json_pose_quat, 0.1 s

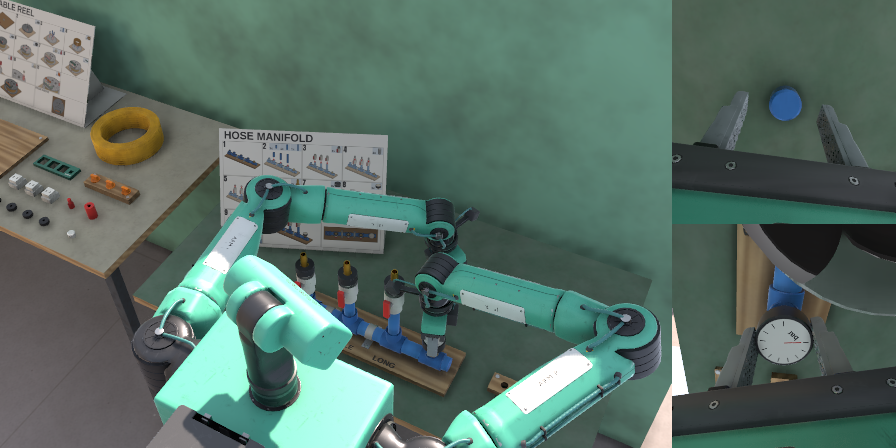R 472 -96 100, 0 0 -100, 95 31 0, 48. L 697 -40 55, 18 -12 -98, -57 -82 -1, 65. Base. Camera -440 -440 1443, 59 37 -71, 49 -87 -5
{"right": {"position": [0.472, -0.096, 0.100], "rotation": [0.002, 0.586, 0.810, 0.000], "gripper": 0.048}, "left": {"position": [0.697, -0.040, 0.055], "rotation": [0.029, 0.948, -0.299, 0.104], "gripper": 0.065}, "base": [0.000, 0.000, 0.000]}

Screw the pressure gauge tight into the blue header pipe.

{"right": {"position": [0.471, -0.097, 0.100], "rotation": [0.001, 0.590, 0.808, 0.000], "gripper": 0.043}}
